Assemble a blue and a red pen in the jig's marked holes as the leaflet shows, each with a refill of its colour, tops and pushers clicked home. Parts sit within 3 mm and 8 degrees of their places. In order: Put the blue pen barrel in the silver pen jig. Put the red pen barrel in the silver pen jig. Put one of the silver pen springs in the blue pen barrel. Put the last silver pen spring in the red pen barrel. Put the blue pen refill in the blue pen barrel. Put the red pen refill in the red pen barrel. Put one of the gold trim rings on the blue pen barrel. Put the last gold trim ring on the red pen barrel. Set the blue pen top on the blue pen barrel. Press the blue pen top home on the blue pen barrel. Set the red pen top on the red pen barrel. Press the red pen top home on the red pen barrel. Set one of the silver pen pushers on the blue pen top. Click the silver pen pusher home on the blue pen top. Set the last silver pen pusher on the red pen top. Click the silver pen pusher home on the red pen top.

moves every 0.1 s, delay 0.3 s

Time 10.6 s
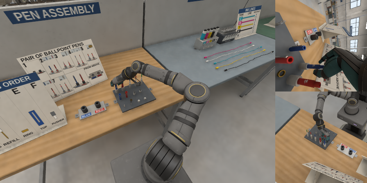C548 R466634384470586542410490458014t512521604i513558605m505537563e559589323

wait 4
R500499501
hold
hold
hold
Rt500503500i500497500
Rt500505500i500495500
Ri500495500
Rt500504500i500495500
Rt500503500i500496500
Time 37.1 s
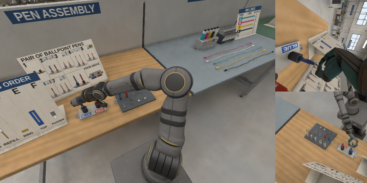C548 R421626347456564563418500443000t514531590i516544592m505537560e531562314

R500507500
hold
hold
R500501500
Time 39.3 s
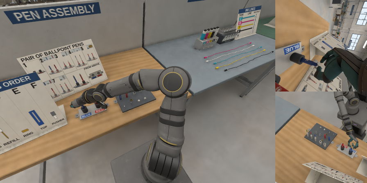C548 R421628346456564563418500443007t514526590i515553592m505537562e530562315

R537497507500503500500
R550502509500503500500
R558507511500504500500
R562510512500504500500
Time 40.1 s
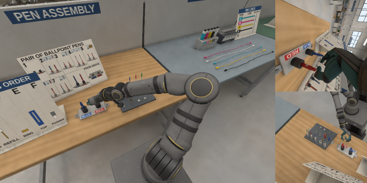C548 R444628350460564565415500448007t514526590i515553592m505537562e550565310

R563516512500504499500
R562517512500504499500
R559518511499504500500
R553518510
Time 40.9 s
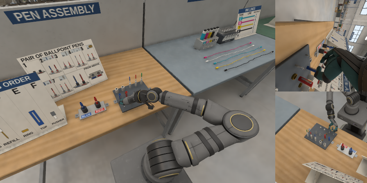C548 R486639358466564569410499457007t514526590i515553592m505537562e584595289

R502517502
R500511501
hold
hold
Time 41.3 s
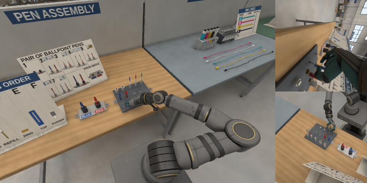C548 R490645358467564569410499457007t514526590i515553592m505537562e586600287

hold
hold
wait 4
Rt500505500i500495500
hold
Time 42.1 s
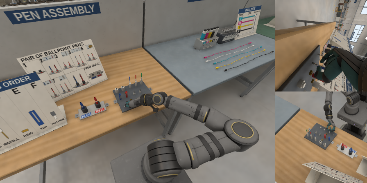C548 R490646358467564569410500457007t514526590i515553592m505537562e586600288

Ri501494499
Ri501494499
Rt501502500i501495499
Rt500502500i500495500
Rt500503500i500497500
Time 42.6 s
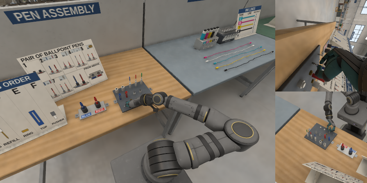C548 R490646358467564569410500457000t514530590i515548592m505537562e586600288

Rt500500499i500499500
R500499501i500500499m500500499
R500497501
R499493501t500501500i500498499m500500498
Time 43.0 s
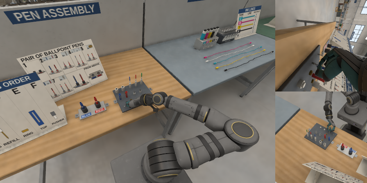C548 R490646358467564569410500457000t514531591i516544592m505537562e586600288

R498489500
R492485500
R483483499
R470480498
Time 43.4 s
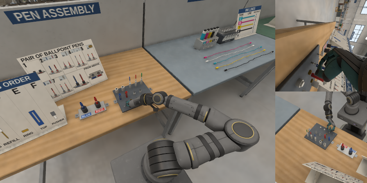C548 R490645358467564569410500457000t514531590i516544592m505537561e586599288

R457477497
R447475497i500499500
R441475496
R439476496
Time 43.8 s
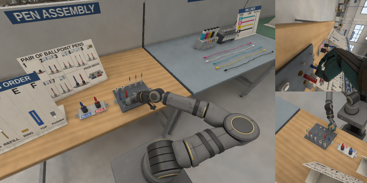C548 R484639358467564569410500457000t514531591i516544592m505537560e584594290

R438476495
R439478495
R439479495
R445483496
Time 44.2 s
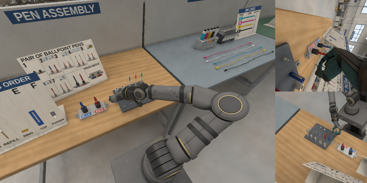C548 R463630357467565569410500457000t514531591i516544592m505537560e566573302

R454487497
R467495498
R481502499
R492506500
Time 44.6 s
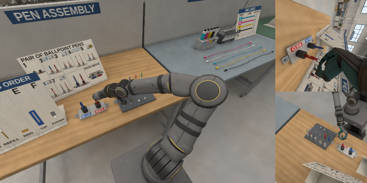C548 R444624355467565569410500457000t514531591i516544592m505537560e548561306

hold
hold
hold
hold
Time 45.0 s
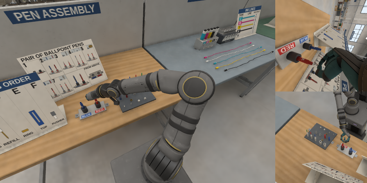C548 R439625355467564569410500457000t514531591i516544592m505537560e543559306

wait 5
R500502501
R500505501
R500508501
R500508500
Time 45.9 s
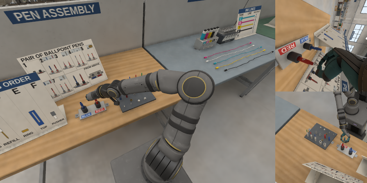C548 R439625355467564569410500457000t514531591i516544592m505537560e542560307

R501506500
hold
hold
hold
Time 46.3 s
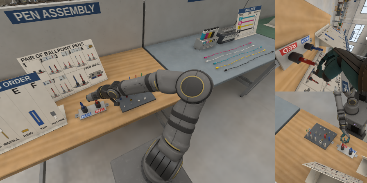C548 R439627355467564569410500457000t514531591i516544592m505537560e541560307

hold
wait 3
Rt500501500i500499500
Rt500499500i500501500
Rt500498500i500502500
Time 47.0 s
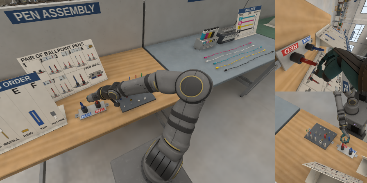C548 R439628355467564569410500457000t514531591i516544592m505537560e541559307

Rt500497500i500503500
Rt500493500i499509500m500500501
Rt499490500i498513499
Rt500492499m500500502
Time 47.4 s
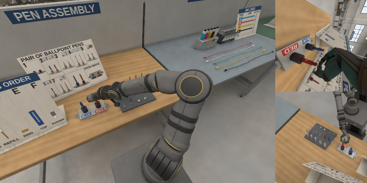C548 R439628355467564569410500457000t514530591i516545592m505537560e541559307

Rt500496500
Ri500502500
R500497501
R500493501
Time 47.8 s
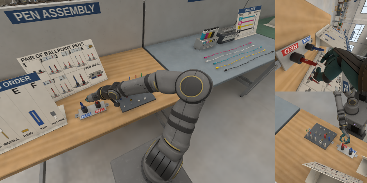C548 R439628355467564569410500457012t514522591i514556592m505537561e541559307

R500488501
R500484500
R500484500
hold
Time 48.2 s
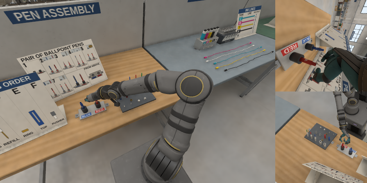C548 R439627355467564569410500457014t514521591i514558592m505537562e541560307

hold
R500499501
hold
hold
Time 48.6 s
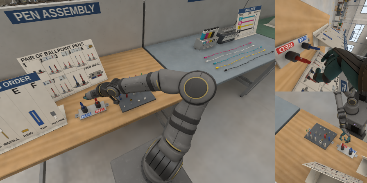C548 R439622355467564569410500457014t514521591i514558592m505537562e543559306

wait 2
Rt500498503i499503505
Rt500490510i498513511
Rt501479514i498524513
Rt501475510i500524508
Rt500478503i501518501
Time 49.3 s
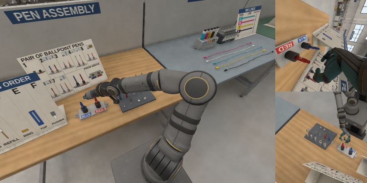C548 R439622355467564569410500457016t514520592i514560594m505537562e543560306

Rt498488499
Rt498493499
hold
hold
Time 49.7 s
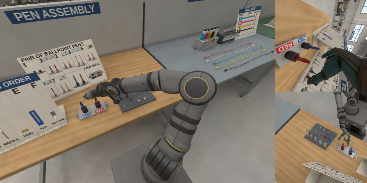C548 R439622355467564569410500457055t515494604i513587604m505537562e543560306

hold
R503497503t500502501i500497501
R507495506499500499500t500508501i500492501
R513493511497500499500t500513501i500488501
R519493517495500499500i500489500
R526493522494500499500t500509501e529525513
R532494527493500499500t500506499i500494499e531529513
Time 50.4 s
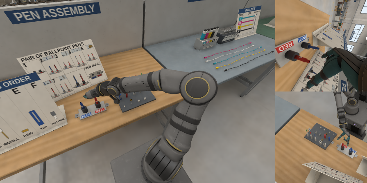C548 R440621356467565569410500457054t513493604i513582606m505537562e546561307

R535495530492500499500t500503498i500490499e530531511
R536495531492500499500t500506499i500489500
R537496531492499499500t500510500i500488500
R537497531492499498500t500511500i500489500
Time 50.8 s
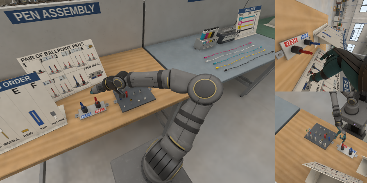C548 R447620362468569565410498457038t513504606i513573606m505537562e553568310

R537498532492500498500t500511500i500495500
R537499532492500498500t500510500i500496500
R537499532492500499500t499500500i500498500
R537500531492500499500t500499500i500496500m500500499
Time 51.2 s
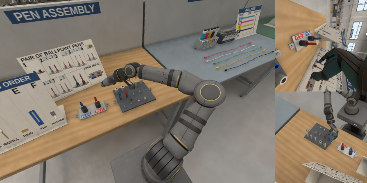C548 R461618373468576557410495456020t513515605i513557605m505537562e563580314

R537500531492500499500t500503500i500499500m499500500
R536502531492500498500t500504499i500499499m500500499
R534503529493500498500i500499499
R531505527495500499500t500501500i499500500m500500501
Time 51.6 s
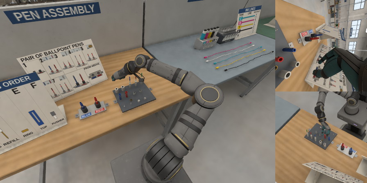C548 R474618383469581550410492457015t513518605i513554605m505537562e564586317

R525506521497500499500t500501500i500499500m500499500
R519508516m500500499
R511511509i500499500
R505513505
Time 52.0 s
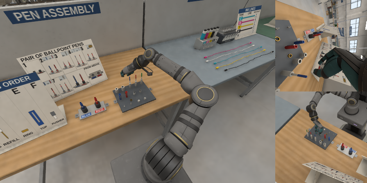C548 R485619392470585543410490457011t513522604i513554605m505537562e563590320

R501514502t500501500
R500514501i500502500m500500502
R500510500
hold
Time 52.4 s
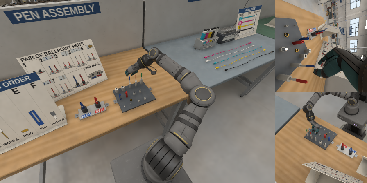C548 R489623395470585543410490457010t513523604i513553605m505537561e563591321

hold
hold
hold
hold
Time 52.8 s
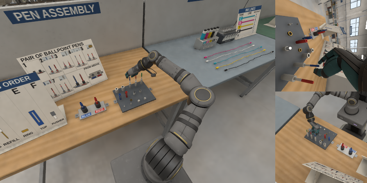C548 R489626395470585543410490457010t513523604i513554605m505537563e564593321

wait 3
Rt500504500i500497500
hold
Rt500504500i500496500
Rt499504500i500496500
Rt499504500i500496500
Rt500501500i500499500
Rt500502499i500498499m500500498
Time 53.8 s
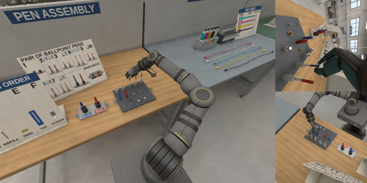C548 R489626395470585543410490457004t513527604i513551605m505537563e564593321

Rt501500500i500499500m500500499
Rt500502500i500498500m500500499
Rm500500499
R500498500m500500498
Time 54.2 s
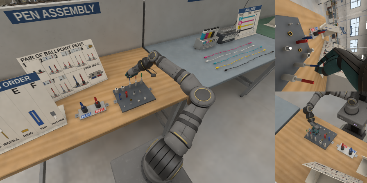C548 R489626395470585543410490457000t513530604i513548605m505537562e564593321

R500496500t500502499i500498499
R500490500
R499482500m500500499
R499474501t500502500i500499500
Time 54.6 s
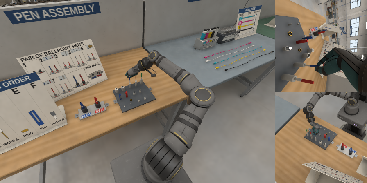C548 R489626395470585543410490457000t513531604i513548605m505537560e564593321

R499469501
R498471499
R495477496
R486483490i500498499
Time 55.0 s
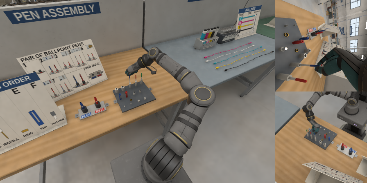C548 R489620395470585543410490457000t513531604i514547605m505537559e563591321

R475486482
R463487473e497488495
R455486467i500498500
R450487463
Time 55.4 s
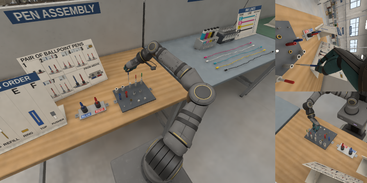C548 R485612393471585543410490457000t513531604i514547605m505537559e561586320

R448487462
R447488460
R447488460
R447489460
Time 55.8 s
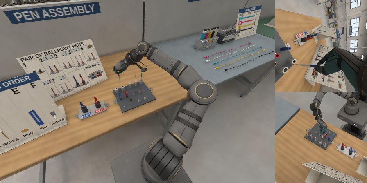C548 R471608383471585543410491457000t513531604i513547605m505537559e559582319

R447490461i500499500m500500501
R447491461t500501500
R447491460
R447492460
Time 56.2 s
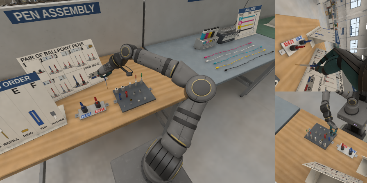C548 R452604368471585543410491458000t513531604i513547605m505537559e551572317

R448492461m500500501
R452494465
R459496470
R471501478500500501500i500499500
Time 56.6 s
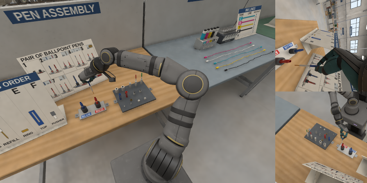C548 R434601355471586543410491457000t513531605i513547606m505537560e541565315

R483505487
R492507494
Ri500499499
hold
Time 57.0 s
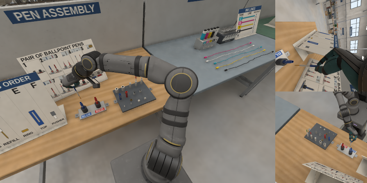C548 R423601347471585543410490458000t513531605i513548606m505537561e533562314

hold
hold
hold
hold
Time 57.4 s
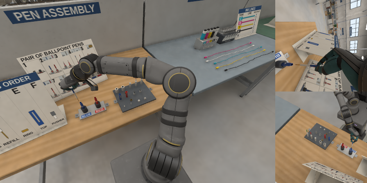C548 R422602346470585543410490457000t513531605i513547605m505537561e532561313

hold
R503501497503500499500
R505503494505500497500
R504503494505500497500
hold
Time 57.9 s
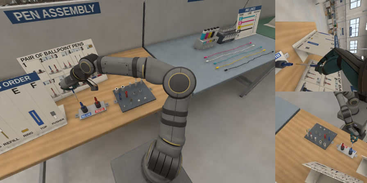C548 R422602346470585543410490457000t513531605i513547605m505537561e532562314

R501500499
hold
hold
hold
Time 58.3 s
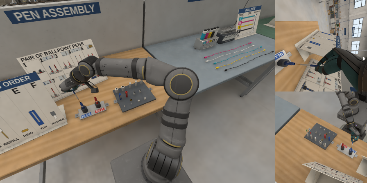C548 R423603345473584547410495457000t513531605i513547605m505537561e532559311

hold
R500504501
R501508501
R502512501501500501500
R502513500501500502500
R502509500501500502500
